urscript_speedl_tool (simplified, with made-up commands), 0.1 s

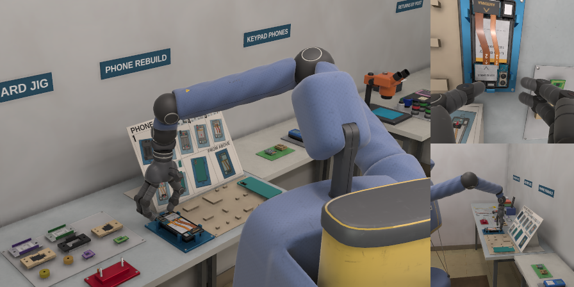R -167 883 1501, -7 99 -7, -72 -10 -69, 62, tips 0 -42 170, 15 42 171, -15 42 171. Base. Camera 935, 0 40 92, 100 -1 0

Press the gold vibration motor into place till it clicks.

speedl(in_tool([-0.004, -0.006, -0.008, 0.00, 0.00, 0.00]), a=5)
rq_move(152)
set_thumb([0.000, 0.000, 0.000])
set_index([0.000, 0.000, 0.000])
set_middle([0.000, 0.000, 0.000])
set_base([0.000, 0.000, 0.00])
